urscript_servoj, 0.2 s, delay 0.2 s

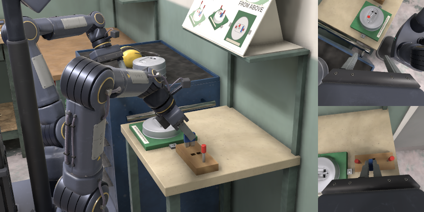R joints -40 6 2 117 -49 52 65, 413 -71 87, 57 0 -82, 0 -100 0, 11. L joints 33 -14 1 98 13 90 -99, 300 335 149, 20 -46 -87, -91 -41 0, 80. Torso joints 375. Base. Camera -62 -1206 684, 30 88 -38, 94 -34 -4
servoj([-0.6995, 0.1133, 0.0277, 2.0364, -0.8618, 0.8990, 1.1429]) # right
rq_move(230) # right
servoj([0.5704, -0.2464, 0.0125, 1.7161, 0.2255, 1.5680, -1.7362]) # left
rq_move(70) # left
set_torso([0.375])
set_base([0.000, 0.000, 0.0000])

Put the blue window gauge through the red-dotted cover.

servoj([-0.8407, 0.2391, 0.1283, 1.9148, -0.8510, 1.0526, 1.3089]) # right
rq_move(255) # right
set_base([0.000, 0.000, -0.0001])
